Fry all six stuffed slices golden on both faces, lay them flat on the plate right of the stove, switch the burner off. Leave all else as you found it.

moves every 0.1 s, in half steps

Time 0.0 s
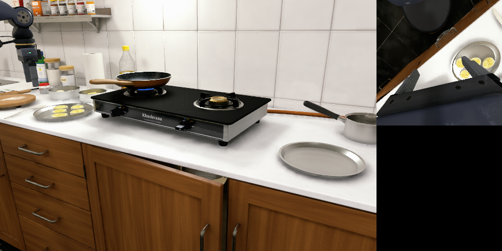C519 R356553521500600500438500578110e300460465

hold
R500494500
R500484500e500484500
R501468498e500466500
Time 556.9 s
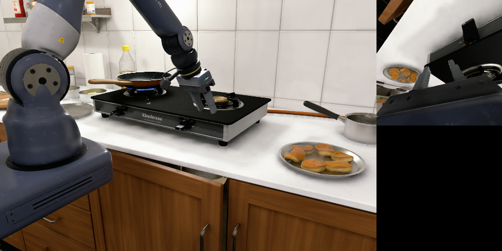C519 R516566471538590521432512572049e455444424

R442494519471424469500
R443494522470426468500
R443494522468426467500
R443492522466428466500
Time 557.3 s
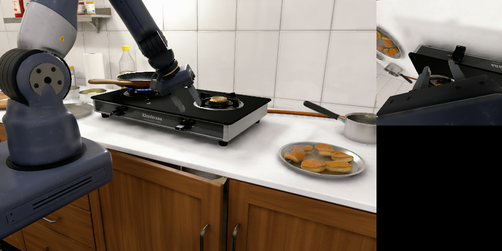C519 R503564475546585525411542518049e447441426

R444492520466430466500
R445494523462430464500
R446494521462432461500
R444494520460434460500
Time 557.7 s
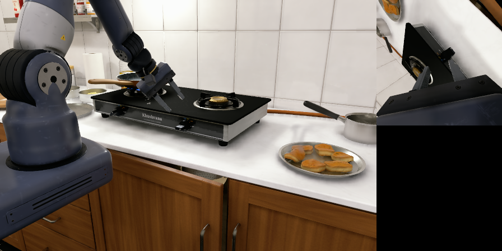C519 R490563480554579528432561460049e440441428

R443492522458436460500
R443494522456438459500
R445494523455440458500
R443494522453442457500
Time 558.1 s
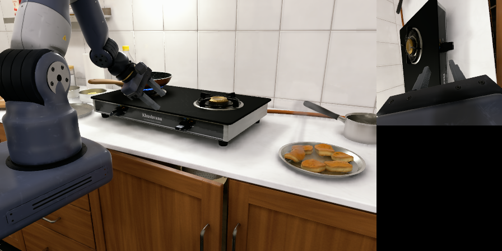C519 R477562485564570532482554418049e433442434

R443494522451444456500
R446496521453448457500
R445500523458454460486
R442508528472460467500
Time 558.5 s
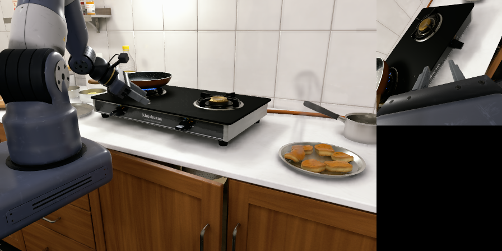C519 R464561490572559537531519407044e423445441

R444518533487466477500
R444530538505472491500
R441538543520476501500
R440540545527478510500
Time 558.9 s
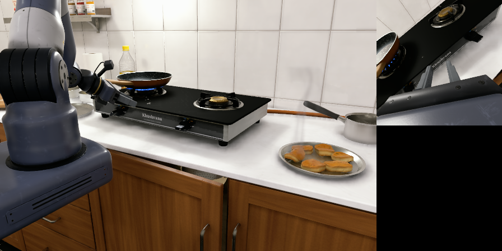C519 R451567499567552553553516417035e415453452

R440542545528478515500
R438540544532484517500
R439534542534492521500
R440528540537500524500
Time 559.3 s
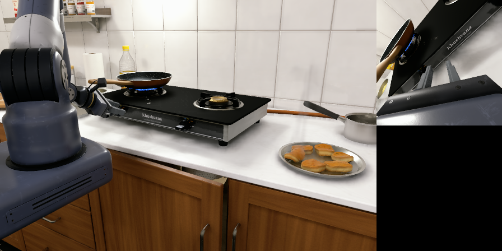C519 R438576509555545571558541430035e407465463

R440522540539506525500
R447516535535510523500
R456512527532512521500
R470508518523508517500
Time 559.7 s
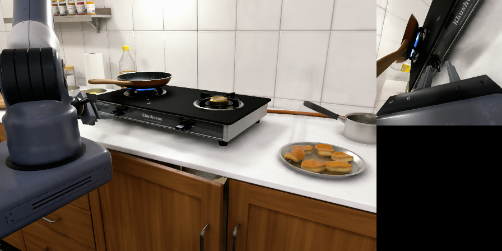C519 R426580517553534578544568441035e396475468

R480504512515504510500
R493500505508502506500
hold
hold
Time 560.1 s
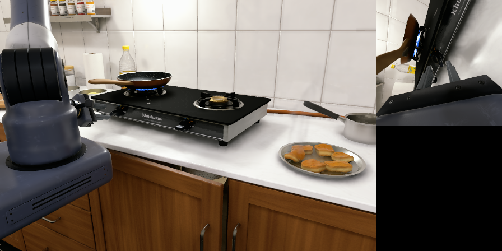C519 R423581519553531579539574445035e394477469

hold
hold
hold
R504500497
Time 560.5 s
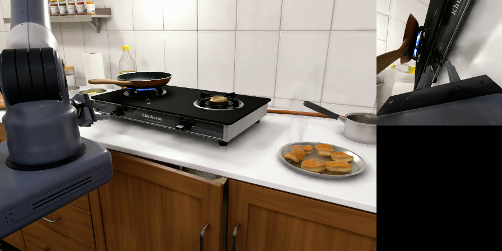C519 R423581518553531579539574445035e394477469

hold
hold
hold
R505500503
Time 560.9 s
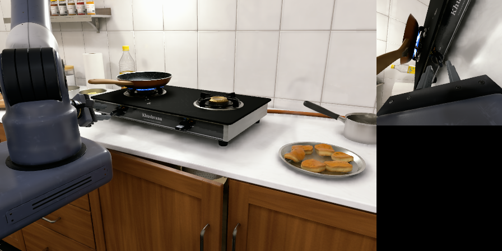C519 R423581518553531579539574445035e394477469

R509502509
R515506519
R518508526
R519508524
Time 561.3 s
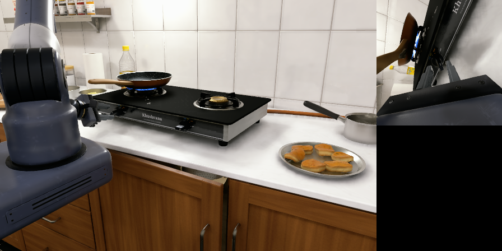C519 R426583522553531579539574445035e397479471

R517508523
R513506518
R510504512500500500494
hold
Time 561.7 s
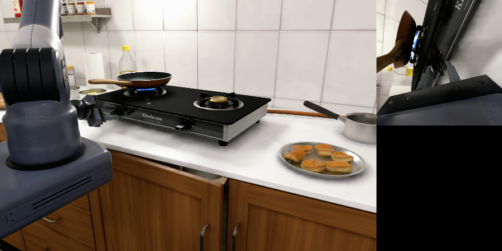C519 R429584527553531579539574445032e400481473

R503500499500500500494
R501498498500500500494
R501498498500500500494
R503500499500500500494
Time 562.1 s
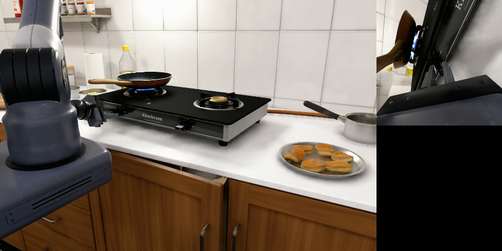C519 R429584527553531579539574445020e400481473

R501500498500500500494
hold
R501498498500500500494
hold
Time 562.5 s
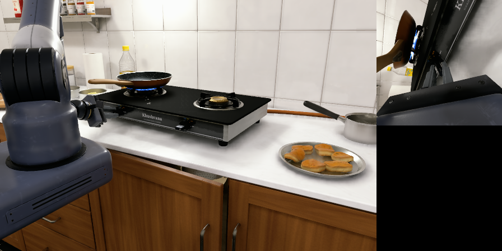C519 R429584527553531579539574445016e400481473

R501498498502502501500
R501498498505504507500
R501498498509506516500
R501498498517512527500
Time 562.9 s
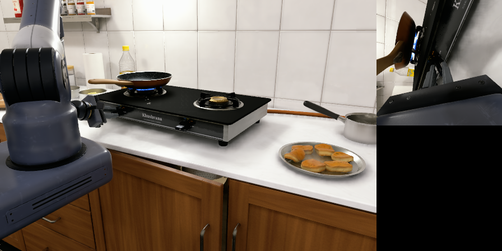C519 R429584527552530580535578448016e401481474

R501498498525518538500
R501498498528520545500
R501498498531520548500
R501498498529518547504
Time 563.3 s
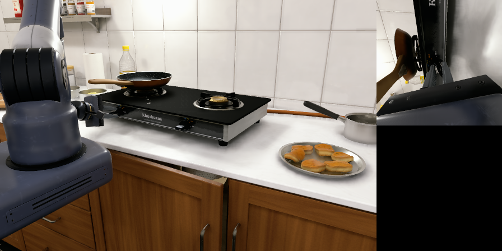C519 R429585527553530580503593464017e400482474

R501498498527516544500
R501496498519514533500
R501496498511510522515
R500496500507506513500
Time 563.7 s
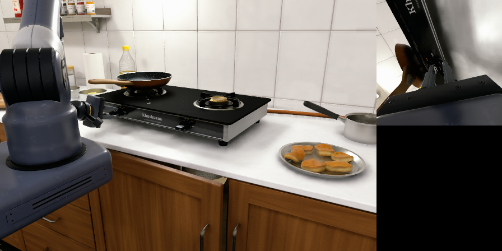C519 R429584527553530579478595479026e400481474

hold
hold
R500500496499500502500
R496498491
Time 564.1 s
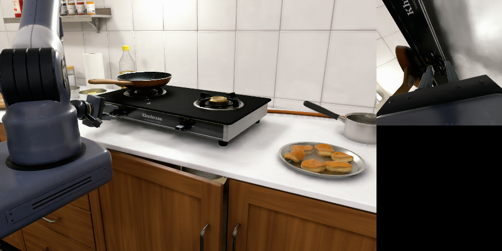C519 R429584527553531579475595480032e400481473

R491494484
R484488471
R479486464
R482488470
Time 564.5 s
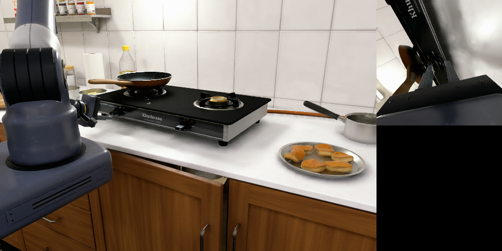C519 R425582521553531579475595480032e396479471

R487490477
hold
hold
hold
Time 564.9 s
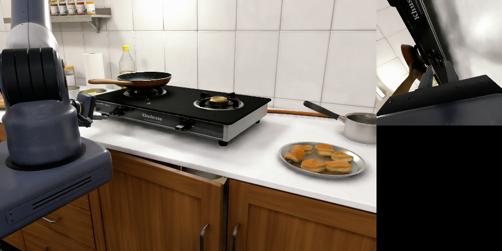C519 R424581519553531579475595480032e394478469

R509496491499500502500
R519494485495502504500
R534490475490504506500
R546488465486506509540
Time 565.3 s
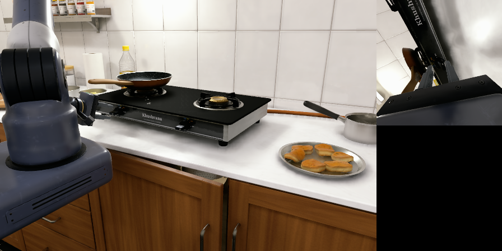C519 R428580516553536577472593476032e398474468

R558484456483512511540
R568480450479518514540
R572478446474524518540
R574478442473530522540
